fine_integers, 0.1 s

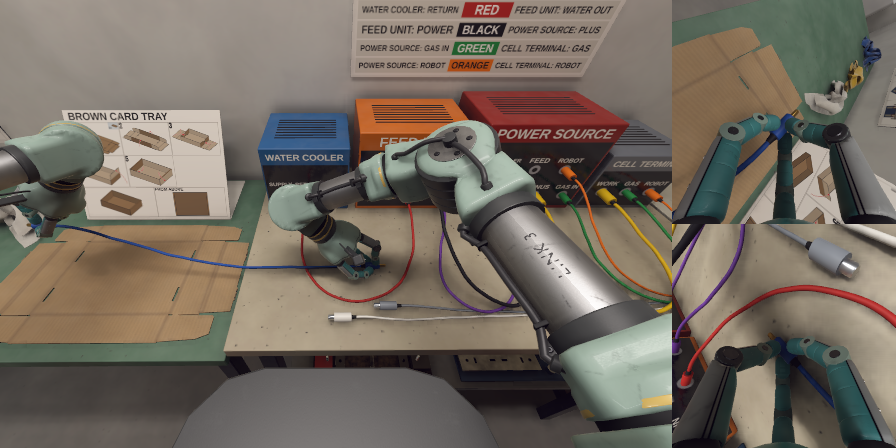R 495 -75 16, 5 -65 -76, -5 76 -65, 11, tips 0 -13 145, 13 5 146, -13 5 145. L 515 599 127, 0 71 -70, 0 70 71, 10, tips 0 10 145, 13 -6 146, -13 -6 146. Base. Head 0 45. Camera 107 3 529, 71 0 -71, 0 -100 0
49495,-7455,1566,-966,29207,-10782,1149,0,-1319,14534,1320,494,14557,-1286,543,14523,51471,59921,12725,24,28961,12143,957,0,1006,14459,1274,-613,14592,-1279,-605,14595,0,0,0,-12,7796

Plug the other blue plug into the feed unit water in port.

49421,-7334,2200,-978,29075,-11194,0,0,-637,14190,222,128,14029,-296,217,14031,51483,59930,12725,27,28955,12154,0,0,959,14450,-131,-373,13900,208,-387,13895,0,11,3,-11,7793
